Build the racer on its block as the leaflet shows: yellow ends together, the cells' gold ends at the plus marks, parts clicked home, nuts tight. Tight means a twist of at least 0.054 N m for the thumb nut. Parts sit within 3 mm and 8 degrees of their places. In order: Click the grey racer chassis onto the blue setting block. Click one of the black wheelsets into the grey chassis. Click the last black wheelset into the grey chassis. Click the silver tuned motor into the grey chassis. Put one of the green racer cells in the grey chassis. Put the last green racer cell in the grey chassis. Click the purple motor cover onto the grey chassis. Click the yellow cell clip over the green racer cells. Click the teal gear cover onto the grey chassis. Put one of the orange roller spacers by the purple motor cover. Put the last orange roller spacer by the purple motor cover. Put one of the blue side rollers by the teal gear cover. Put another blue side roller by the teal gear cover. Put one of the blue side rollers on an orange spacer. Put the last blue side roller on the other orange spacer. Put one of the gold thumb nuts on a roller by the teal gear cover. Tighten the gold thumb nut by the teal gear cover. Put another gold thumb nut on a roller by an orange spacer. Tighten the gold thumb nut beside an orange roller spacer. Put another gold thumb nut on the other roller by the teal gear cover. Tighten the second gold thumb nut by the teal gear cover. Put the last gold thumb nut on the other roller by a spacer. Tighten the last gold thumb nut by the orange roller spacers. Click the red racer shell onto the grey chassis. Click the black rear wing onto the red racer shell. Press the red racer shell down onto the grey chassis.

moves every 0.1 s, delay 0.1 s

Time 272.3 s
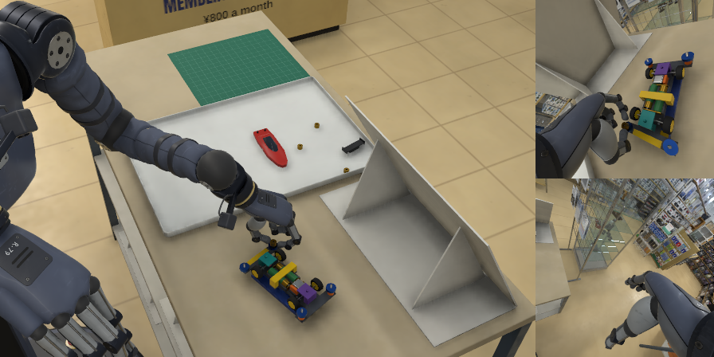C545 R453633337500600500590500457096t515488623i521606624m504606625r487607622l472604602e377615294 L504742454500600500400500497006t516468606i522439607m507455569r490458563l478459557e420711506

Lt505498499i497503499
Lt501494498i500508498
Lt500491497i502510497
Lt498491498i502508498
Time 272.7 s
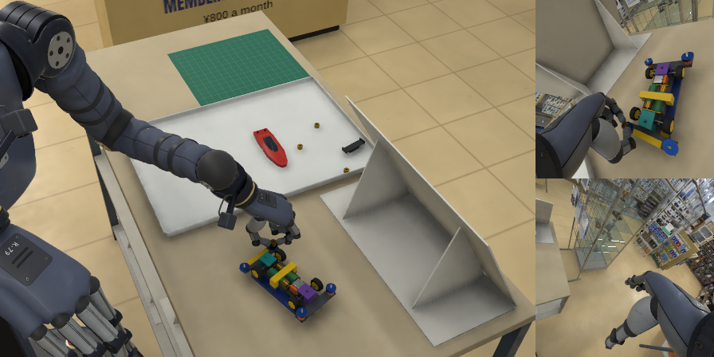C545 R453633337500600500590500457096t515488623i521606624m504606625r487607622l472604602e377615294 L504742454500600500400500497002t520467606i519443607m507455569r490458563l478459557e420711506

hold
Lt498492497i501507497
Lt498492496i501508496
Lt497491496
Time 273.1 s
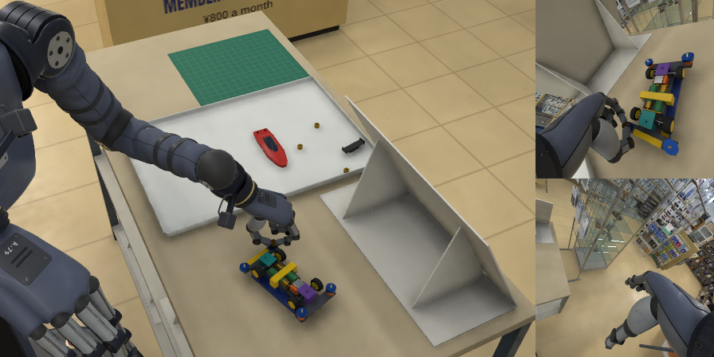C545 R453633337500600500590500457096t515488623i521606624m504606625r487607622l472604602e377615294 L504742454500600500400500497001t519466607i520443608m507455569r490458563l478459557e420711506

Li501508496
Lt498490496i501509496
Lt499490496
hold
